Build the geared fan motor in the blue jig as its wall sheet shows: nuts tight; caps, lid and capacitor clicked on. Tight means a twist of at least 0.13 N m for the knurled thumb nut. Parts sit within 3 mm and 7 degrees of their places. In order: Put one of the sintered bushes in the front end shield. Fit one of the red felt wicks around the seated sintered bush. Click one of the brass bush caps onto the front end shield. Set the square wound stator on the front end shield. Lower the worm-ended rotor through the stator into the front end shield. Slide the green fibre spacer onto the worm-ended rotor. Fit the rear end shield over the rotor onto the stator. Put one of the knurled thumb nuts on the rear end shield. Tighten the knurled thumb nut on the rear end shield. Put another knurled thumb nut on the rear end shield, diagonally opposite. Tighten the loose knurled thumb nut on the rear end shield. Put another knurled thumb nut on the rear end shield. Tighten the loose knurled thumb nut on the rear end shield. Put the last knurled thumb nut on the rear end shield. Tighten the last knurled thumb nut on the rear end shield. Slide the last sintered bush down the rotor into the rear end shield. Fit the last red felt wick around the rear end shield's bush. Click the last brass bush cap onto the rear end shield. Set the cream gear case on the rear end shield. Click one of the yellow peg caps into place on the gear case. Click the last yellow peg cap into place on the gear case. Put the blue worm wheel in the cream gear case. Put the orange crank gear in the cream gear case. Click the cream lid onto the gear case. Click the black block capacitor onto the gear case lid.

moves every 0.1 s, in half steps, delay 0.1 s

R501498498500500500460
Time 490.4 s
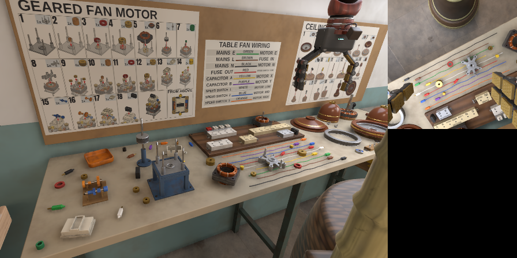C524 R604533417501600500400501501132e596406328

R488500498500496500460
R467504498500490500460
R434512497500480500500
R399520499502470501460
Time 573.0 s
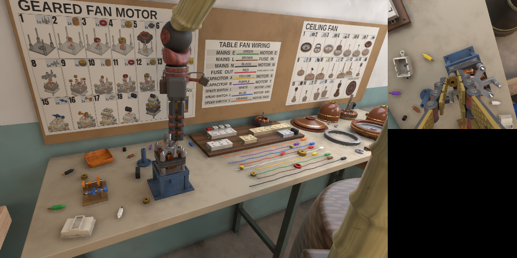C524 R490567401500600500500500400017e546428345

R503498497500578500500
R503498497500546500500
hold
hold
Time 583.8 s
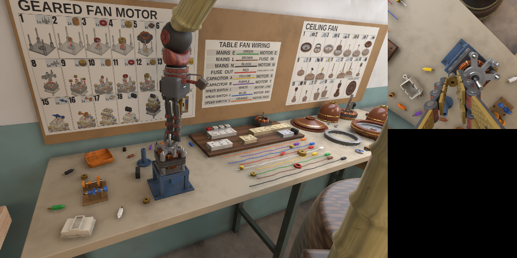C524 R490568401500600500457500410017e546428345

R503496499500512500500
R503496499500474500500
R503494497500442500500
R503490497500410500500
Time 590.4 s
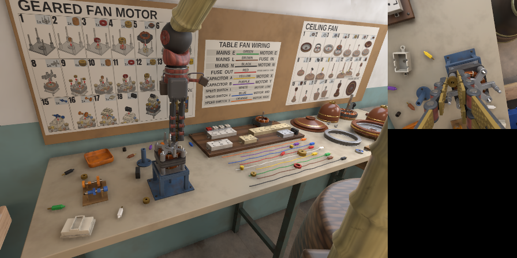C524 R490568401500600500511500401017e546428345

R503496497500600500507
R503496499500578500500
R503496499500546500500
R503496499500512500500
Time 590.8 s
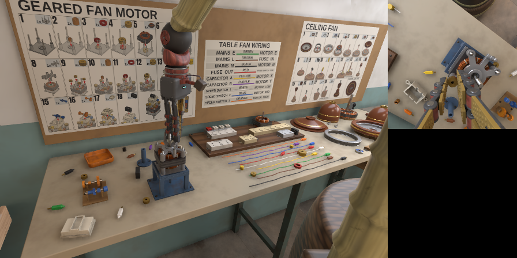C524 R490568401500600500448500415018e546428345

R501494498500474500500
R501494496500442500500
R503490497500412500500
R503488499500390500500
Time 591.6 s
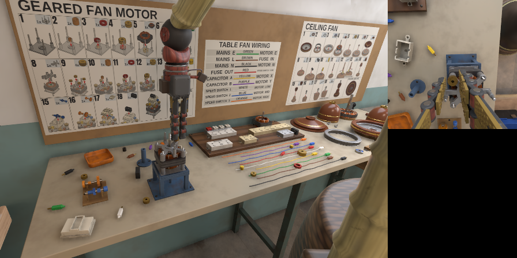C524 R490566402501600500552500415025e546428345

R501498496499380502500
R501500496500382500500
R501502496502382501500
R501504496500384500487
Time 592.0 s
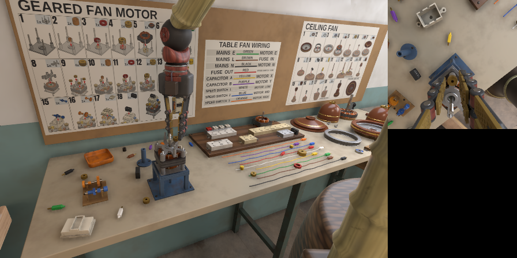C524 R490566401501600500599499484025e546428345

R503504497500398500500
R503502497500426500500
R503500497499484502500
R501496498499542502500
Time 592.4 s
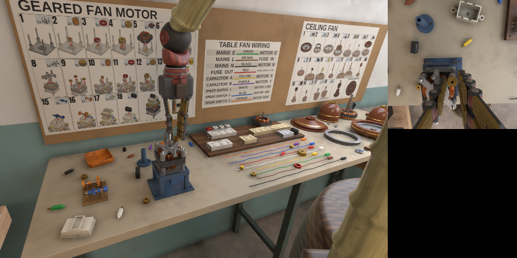C524 R490568401501600500589499545019e546428345

R503496499500586500500
R501496498501608498500
R501496498501618498500
R503496499500620500490
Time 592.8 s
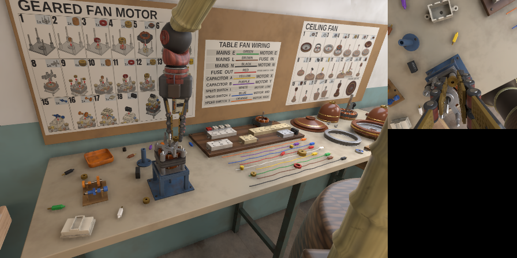C524 R489568401501600500599499484018e546428345

R503496499502620501500
R503496499500620500500
R503496499500620500500
R503496499500620500500
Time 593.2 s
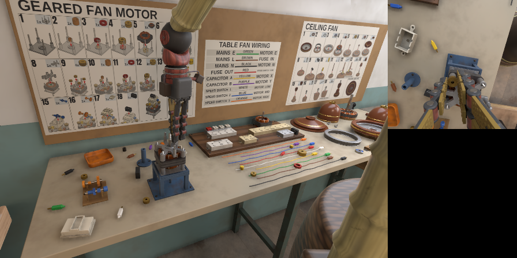C524 R490568401500600500551500414018e546428345

R503496499500620500500
R503496499500616500510
R503496497500600500507
R503496497500578500500
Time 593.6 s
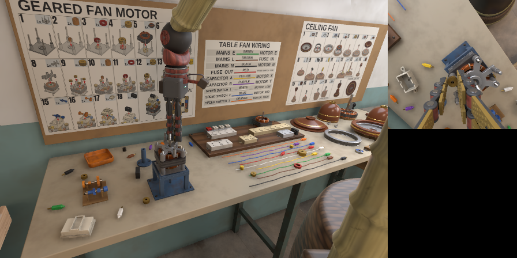C524 R490568401501600500470500404018e546428345

R503496499500546500500
hold
hold
hold
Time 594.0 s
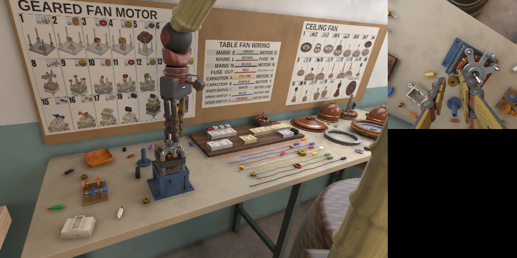C524 R490568402501600500445500416025e546428345

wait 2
R501496496500472500500
R501494496500440500500
R503490499500410500500
R503488499500390500500
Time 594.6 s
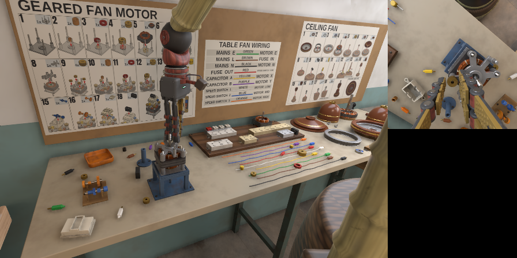C524 R490568401501600500463500407025e546428345

R503488499499382502500
R503490499499380502500
R503492499502380501500
R503496499502380501500
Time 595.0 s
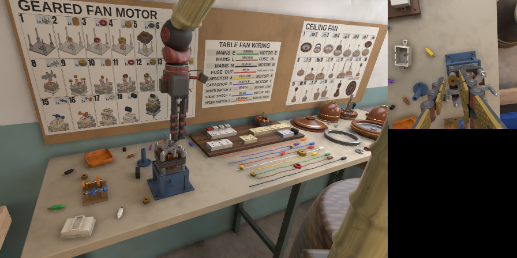C524 R490566402500600499543499410025e547428345

R501498496500382500500
R501500496500382500500
R501502496500380500500
R501504496500382500487
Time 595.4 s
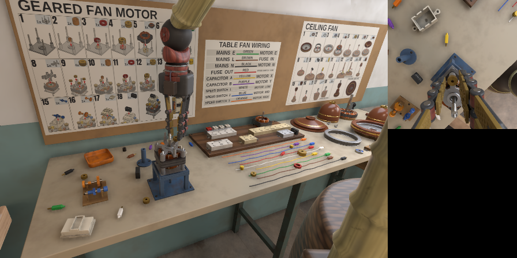C524 R490566401501600500596499473025e546428345

R501504496500400500500
R501502496499428502500
R503500497499484502500
R503498499500542500500
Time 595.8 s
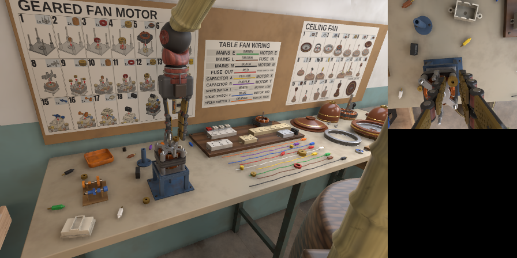C524 R489568401501600500590500543024e546428345

R503496499500586500500
R503496499502608501500
R503496499502618501500
R503496499501620498490
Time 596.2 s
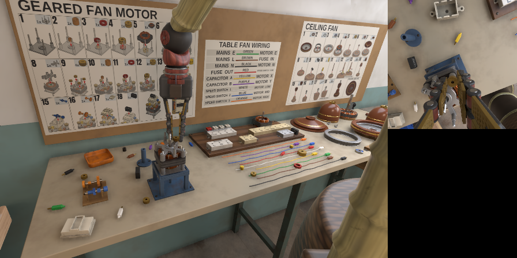C524 R489568401500600500600500494018e546428345

R503496499498620499500
R503496499500620500500
R503496499500620500500
R503496499500618500500
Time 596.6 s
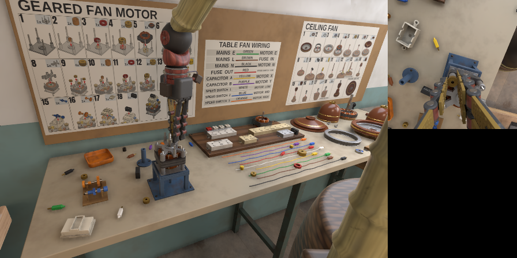C524 R489568401500600500560500420017e546428345

R503496499500618500500
R503496499500616500510
R503496497500602500507
R503496497500580500500
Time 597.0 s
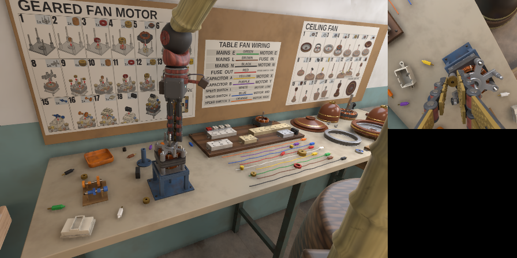C524 R490568401500600500480500402017e546428345

R503496497500544500500
R503496499500512500500
R501494498500474500500
R501494498500442500500
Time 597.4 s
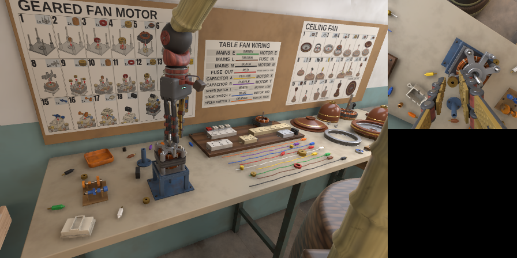C524 R490568401501600500446500416024e546428345

R503490499500410500500
R503488499500390500500
R503488499500382500500
R503490499500382500500
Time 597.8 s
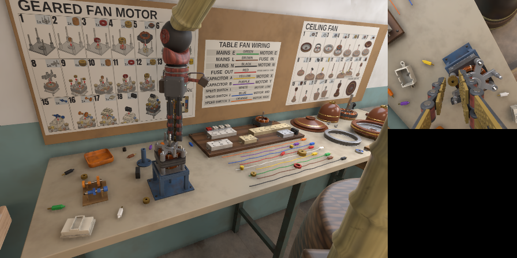C524 R490567402501600500501500400024e546428345

R503492499500380500500
R503496499500380500500
R501498496500380500500
R501500496499380502500
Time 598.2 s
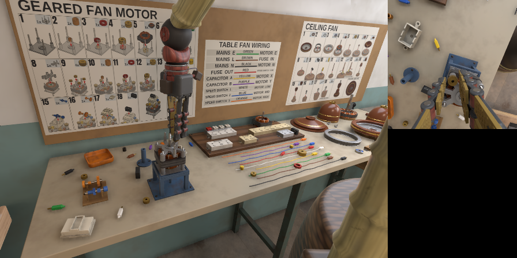C524 R490566402501600500577499436024e546428345

R501502496499380502500
R501506496500384500488
R501504496500400500500
R501502496500428500500
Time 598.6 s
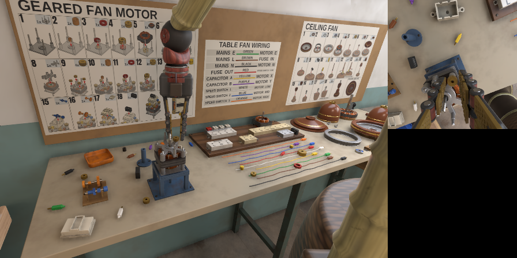C524 R490567401501600500599499516024e546428345

R503498497502484501500
R503498497502542501500
R503498497500586500500
R503498499500608500500
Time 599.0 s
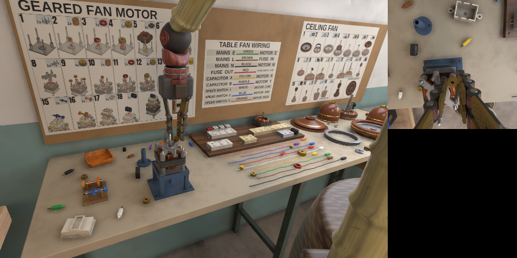C524 R489568401501600501595499532018e546428345

R503496499500618500490
R503496499500620500500
R503496499500620500500
R503496497500620500500
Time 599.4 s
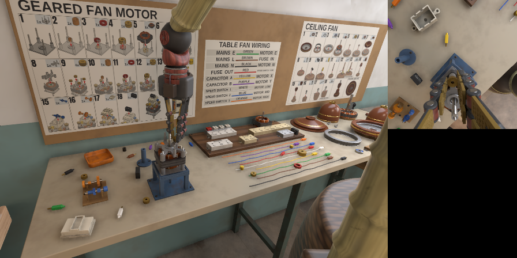C524 R489568401501600500588500453018e546428345

R503496497500620500500
R503496499500620500500
R503496499500620500500
R503496499500616500510
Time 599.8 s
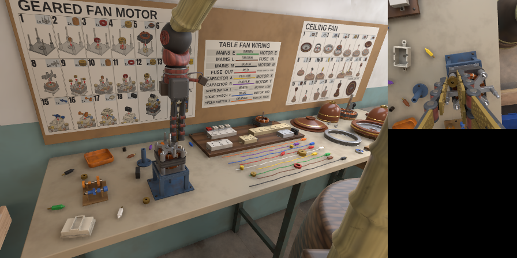C524 R490568401501600500521500402017e546428345

R503496499500600500507
R503496499500578500500
R503496499500546500500
hold
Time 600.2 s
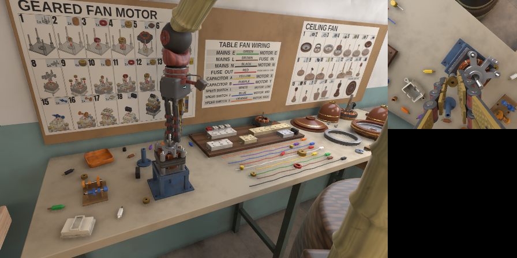C524 R490568401501600500452500412021e546429345

hold
R501496496
hold
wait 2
R503496499500472500500
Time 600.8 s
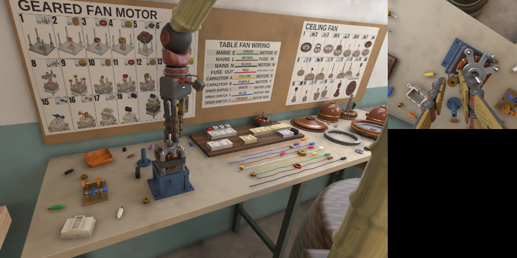C524 R490568401501600500445500416024e546429345

R503494499500440500500
R503490499500410500500
R503488499501392503500
R503488499499382502500
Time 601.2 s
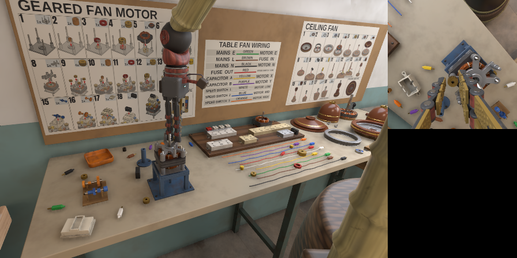C524 R490567401501600500480500402024e546428345

R503490499500380500500
R501494498500380500500
R501496496500380500500
R501498496500380500500
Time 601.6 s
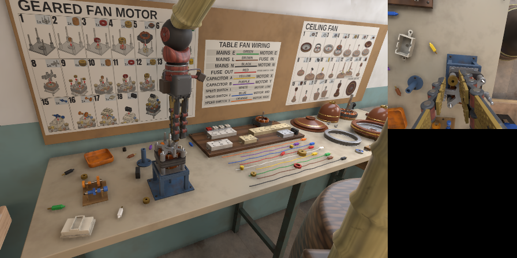C524 R490566402501600500561499421024e547428345

R501500496502380501500
R501502496501380503500
R501504496499384502488
R503504499500400500500
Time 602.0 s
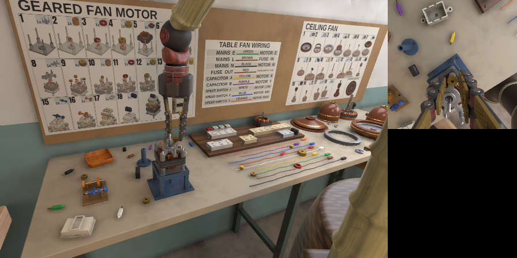C524 R489567401500600500600500495024e546428345

R503502499500428500500
R501498496500484500500
R501496496500542500500
R503496499500586500500
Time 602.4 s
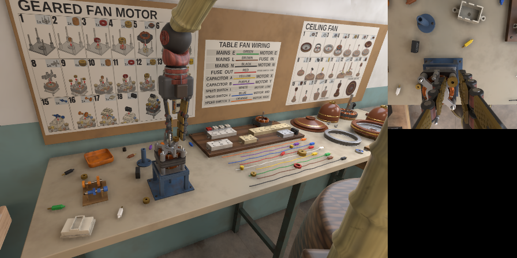C524 R489568401501600500591500542021e546429345

R503496499500608500500
R503496499502618501500
R503496499502620501500
R503496499500620500490
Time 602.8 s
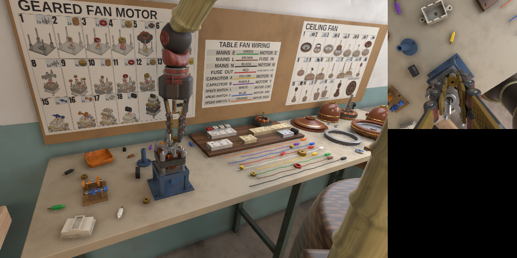C524 R489568401500600500596500473018e546429345

R503496499498620499500
R503496499500620500500
R503496499500620500500
R503496497500618500500
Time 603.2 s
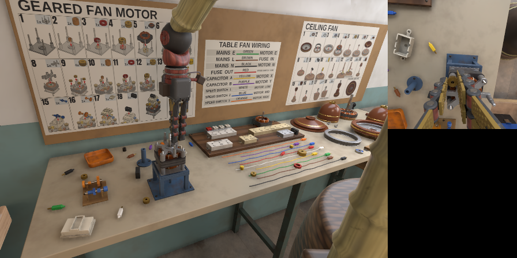C524 R489568401500600500542500409018e546429345

R503496497500616500510
R503496497500600500507
R503496497500578500500
R503496497500546500500
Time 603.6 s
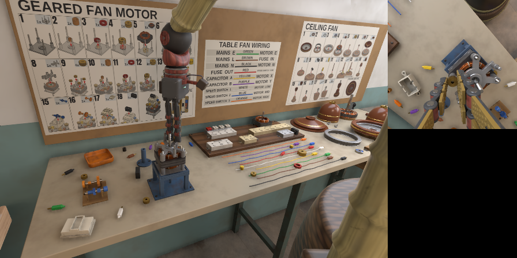C524 R489568401500600500463500407017e546429345

hold
hold
hold
hold
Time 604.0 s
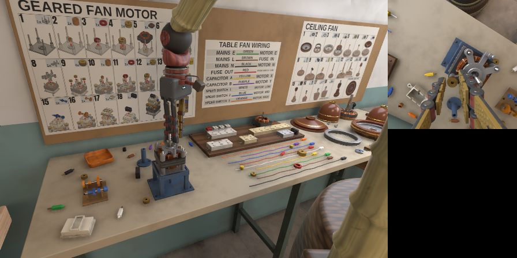C524 R490568401501600500445500416025e546429345

hold
R503494499500472500500
R503494499500440500500
R503490499500410500500
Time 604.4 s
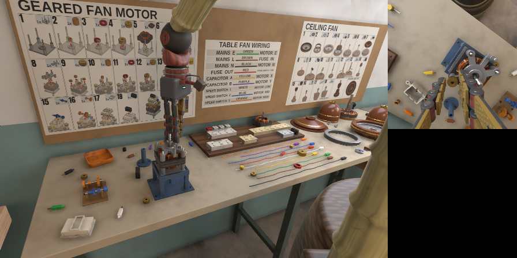C524 R490568401501600500457500410025e546429345

R503488499500392500500
R503488499500382500500
R503490499500380500500
R501494498500380500500
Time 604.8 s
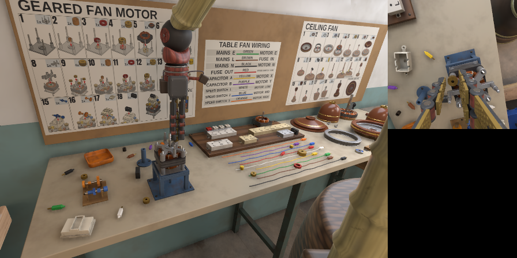C524 R490566401501600500533500405025e546428345

R501496498500380500500
R501498496500380500500
R501500496499380502500
R501502496499380502500
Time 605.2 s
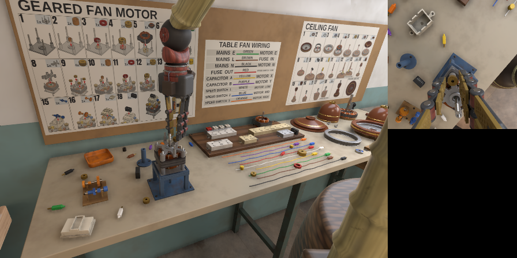C524 R489566401501600500593499464025e546428345

R503504497500384500475
R503504497500400500500
R501502496500426500500
R501498498502484501500
